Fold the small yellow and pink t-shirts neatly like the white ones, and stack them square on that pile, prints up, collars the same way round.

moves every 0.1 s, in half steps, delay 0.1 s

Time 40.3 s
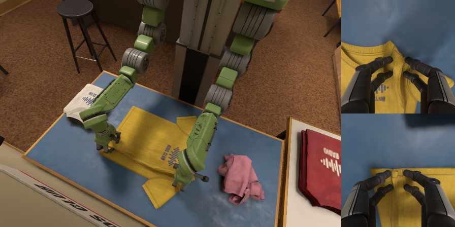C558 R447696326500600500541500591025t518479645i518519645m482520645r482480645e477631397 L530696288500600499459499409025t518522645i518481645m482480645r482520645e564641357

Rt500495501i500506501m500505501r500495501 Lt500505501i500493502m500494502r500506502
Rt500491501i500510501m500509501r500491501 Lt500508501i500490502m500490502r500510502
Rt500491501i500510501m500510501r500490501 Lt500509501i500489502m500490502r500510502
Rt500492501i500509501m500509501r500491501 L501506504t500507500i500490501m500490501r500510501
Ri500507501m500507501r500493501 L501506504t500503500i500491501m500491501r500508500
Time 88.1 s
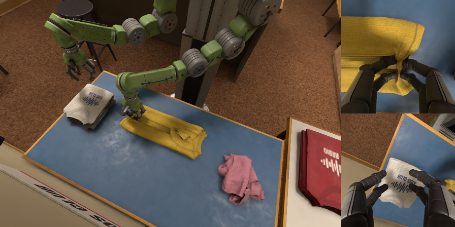C558 R409662402500600500600500506049t519468647i518532647m482533647r482468647e471625441 L471696368500600500409500542005t518512643i518492641m482490641r482511642e542631399

L508504500i500498502m500500502r500499501
L508506500t500503502i500495503m500496503r500503502
L508508500t500504502i500492503m500494503r500506503
L508508500t500505502i500492503m500492503r500507503
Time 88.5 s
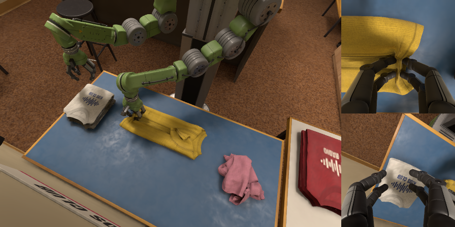C558 R409662402500600500600500506049t519468647i518532647m482533647r482468647e471625441 L471696368500600500409500542009t518515645i518489644m482489644r482512644e542631399

L508508500t500502502i500494503m500494503r500506503
L511510498t500501501i500495503m500495503r500506503
L511510498t500498500i500500501m500500501r500500501
L510510500t500492497i500508497m500508497r500491497
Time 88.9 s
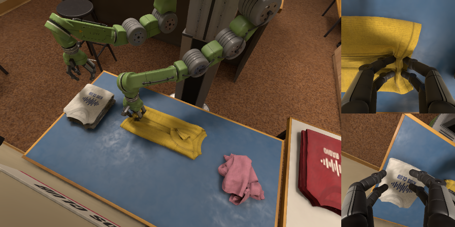C558 R409662402500600500600500506049t519468647i518532647m482533647r482468647e471625441 L472695367499600500409500542016t518517647i518485646m482486645r482515646e543631398

L510508500t500486494i500516493m500516493r500483493
L510508500t500486494i500519492m500519492r500480492
L508506500t500485493i500521490m500522490r500478489
L508504500t500485493m500522489r500477489
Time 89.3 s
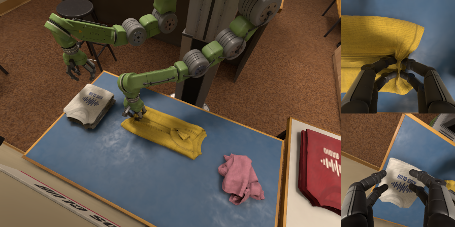C558 R409662402500600500600500506049t519468647i518532647m482533647r482468647e471625441 L472696367500600500409500542003t518511645i518492643m482491644r482510644e543632398

L508506500t500479489i500527485m500528484r500471483
L508506500i500527484m500528483r500470483
L509506498t500478488i500528483m500530482r500469481
R504498501 L511508498
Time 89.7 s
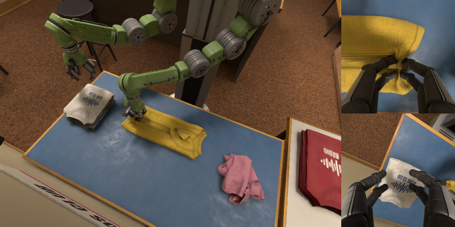C558 R409662402500600500600500506049t519468647i518532647m482533647r482468647e471625441 L473696367500600500409500542002t518511645i518492643m482491644r482510644e544632398

Li500529483r500468481
L508506500
L508508500
hold
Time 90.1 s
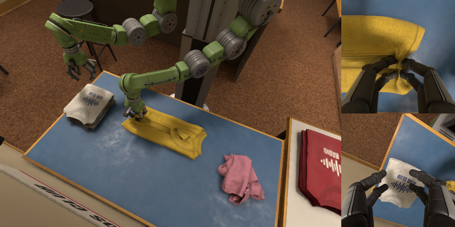C558 R409662402500600500600500506049t519468647i518532647m482533647r482468647e471625441 L474696366500600500409500542002t518511645i518492643m482491644r482510644e544632398

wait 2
L504494501
L508488500
L508478500
L511466498
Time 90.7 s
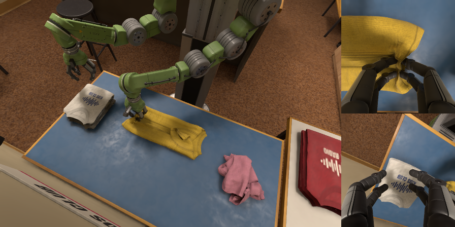C558 R409662402500600500600500506049t519468647i518532647m482533647r482468647e471625441 L474695366500600500409500542002t518511645i518493643m482491644r482510644e545632398

L511458498500500498500t500478488
L513456497
L515456495502500500500
L518456494503500505500
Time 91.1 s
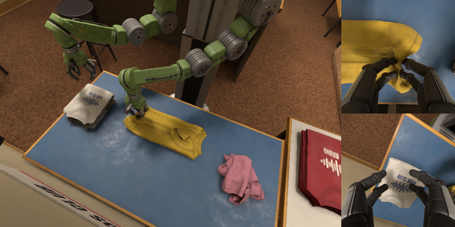C558 R409662402500600500600500506049t519468647i518532647m482533647r482468647e471625441 L476687365501600500409501542002t518511645i518493643m482491644r482510644e546630398

L522452490503500507500
L529452490505500507500
L535452487505500507500
L540454486504500509500
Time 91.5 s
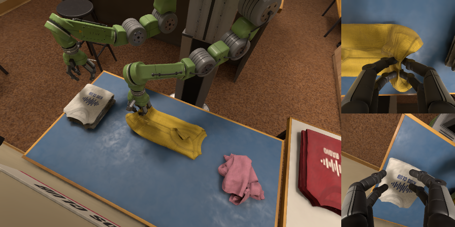C558 R409662402500600500600500506049t519468647i518532647m482533647r482468647e471625441 L480677364496600502409495541001t518511645i518493643m482491644r482510644e550629398

L542458484504500509500
L543460482505500507500
L544466483505500507500
L544474483505500507500
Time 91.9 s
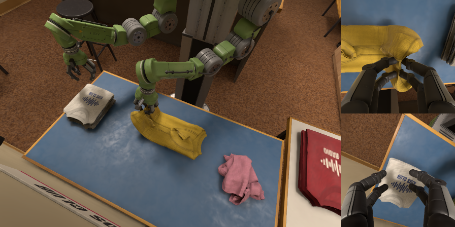C558 R409662402500600500600500506049t519468647i518532647m482533647r482468647e471625441 L488668360489599505410488541001t518511645i518493643m482491644r482510644e557628397

L547478481504500509500
L549476480504500509500
L554480479505500507500
L554482479505500507500
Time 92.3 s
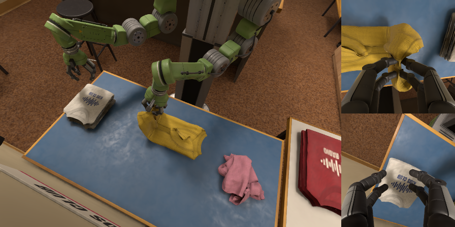C558 R409662402500600500600500506049t519468647i518532647m482533647r482468647e471625441 L497663356483598508411481541001t518511645i518493643m482492644r482510645e565628397

L554486479504500509500
L554490479504500509500
L556496479505500507500
L554502479505500507500
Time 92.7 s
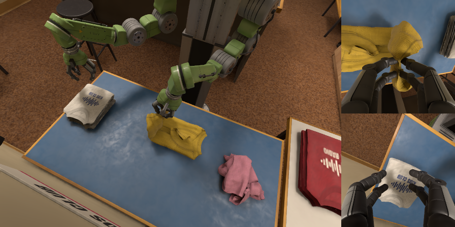C558 R409662402500600500600500506049t519468647i518532647m482533647r482468647e471625441 L508660351476596511412474540001t518511645i518493643m482492644r482510645e572629396

L554508479504500509500
L556514479504500509500
L556518479502500509500
L554520479502500509500
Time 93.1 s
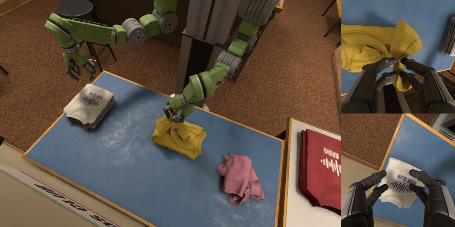C558 R409662402500600500600500506049t519468647i518532647m482533647r482468647e471625441 L519661346470594514414467539001t518511645i518493643m482492644r482510645e579630397

L549522480505500507500
L547522481505500507500t500477487
L542524484503500507500
L540526486503500507500
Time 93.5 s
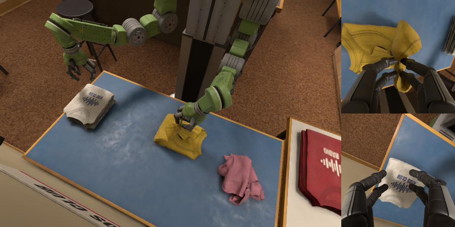C558 R409662402500600500600500506049t519468647i518532647m482533647r482468647e471625441 L529666342464592517416461538001t518511645i518493643m482492644r482510645e584633397

L538528485503500505500
L535532487503500505500
L531534488501500506500
L531536488501500506500r500467479
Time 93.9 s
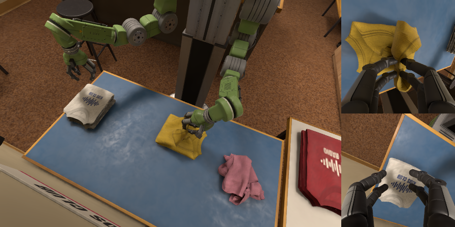C558 R409662402500600500600500506049t519468647i518532647m482533647r482468647e471625441 L537672339460590519418456537001t518511645i518493643m482492644r482510645e587635397

L529534490501500504500
L526532493503500505500
L522530494
L520528494
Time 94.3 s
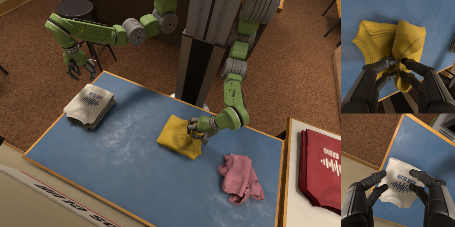C558 R409662402500600500600500506049t519468647i518532647m482533647r482468647e471625441 L543679336457588520420452536001t518511645i518493643m482492644r482510645e589638397

L520526494500498502500
L517524495
L513520497500500502500
L509512498
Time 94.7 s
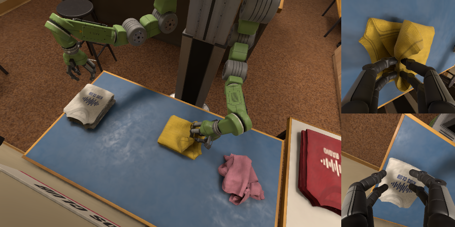C558 R409662402500600500600500506049t519468647i518532647m482533647r482468647e471625441 L546686335455587521420451535001t518511645i518493643m482492644r482510645e590640397

L506506501
hold
L502500502
hold
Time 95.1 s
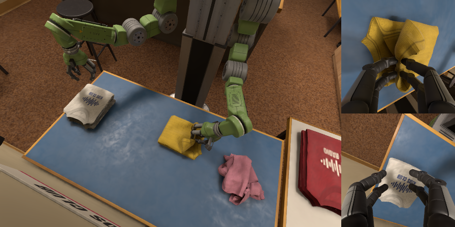C558 R409662402500600500600500506049t519468647i518532647m482533647r482468647e471625441 L547687335455587521421451536001t518511645i518493643m482492644r482510645e591640397

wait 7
Lt500480490i500524487m500525486r500471484
Lt500483491i500520489m500522488r500475486
L502498500t500484493i500518491m500520490r500477488
Lt500492497i500508497m500510496r500487494
Lt500503500i500494502m500495501r500502500
L502498500t500506501i500489503m500491502r500507501
L504498501500500502500t500508501i500487503m500488502r500509501
Lt500507501i500489502m500489502r500510501
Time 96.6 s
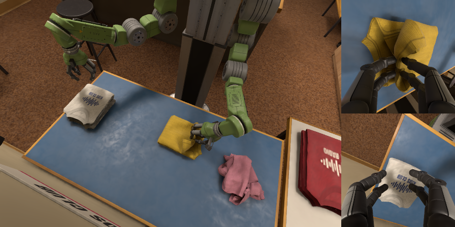C558 R409662402500600500600500506049t519468647i518532647m482533647r482468647e471625441 L547687334455587521421451536013t518515646i518486645m482486645r482514646e591640397

Lt500505500m500493501
L502498500t500504500i500496500m500496500r500505500
Lt500505500i500496500m500496500r500504500
L502498500i500496500m500496500r500504500
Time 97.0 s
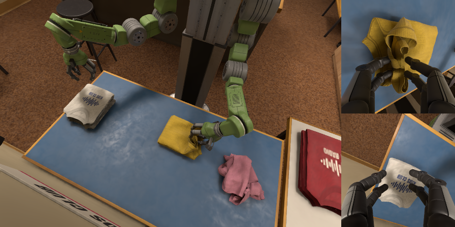C558 R409662402500600500600500506049t519468647i518532647m482533647r482468647e471625441 L548687334455587521421450536028t518522647i518478647m482478646r482523646e591640397

L502498500t500505500i500495500m500495500r500505500
Lt500504500i500496500m500496500r500504500
L504498501t500504500i500496500m500496500r500504500
hold
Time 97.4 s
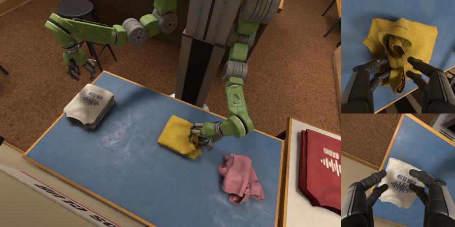C558 R409662402500600500600500506049t519468647i518532647m482533647r482468647e471625441 L548687334455587521421450536039t518528647i518472647m482472647r482528646e591640397

hold
hold
hold
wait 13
L495498503499500496500
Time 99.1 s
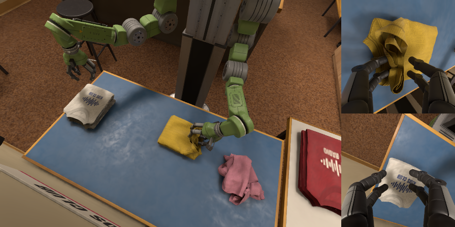C558 R409662402500600500600500506049t519468647i518532647m482533647r482468647e471625441 L548687334455587521421450536043t518530647i518470647m482470647r482530647e591640397

L491498504494500489500
L487498505490500480500
L484500507489500473500
L487498505488500471500
